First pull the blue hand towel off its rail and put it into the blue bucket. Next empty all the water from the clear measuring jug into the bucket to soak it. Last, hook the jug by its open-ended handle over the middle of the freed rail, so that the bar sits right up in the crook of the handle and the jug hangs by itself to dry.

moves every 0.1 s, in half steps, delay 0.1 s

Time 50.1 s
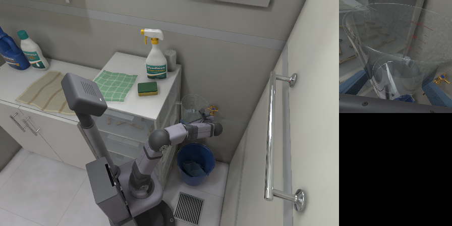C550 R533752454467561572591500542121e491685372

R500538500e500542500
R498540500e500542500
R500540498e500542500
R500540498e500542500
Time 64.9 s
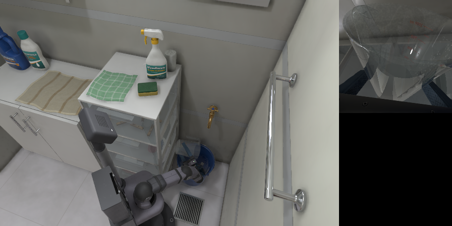C550 R523866475453468582471594519120e526822397

hold
hold
hold
hold
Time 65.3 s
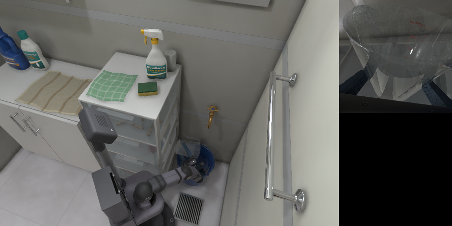C550 R523866475453468582471594519120e526822397

hold
hold
hold
hold
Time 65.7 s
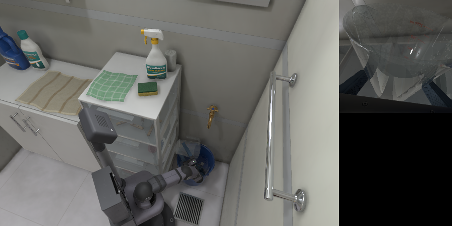C550 R523866475453468582471594519120e526822397

hold
hold
hold
hold
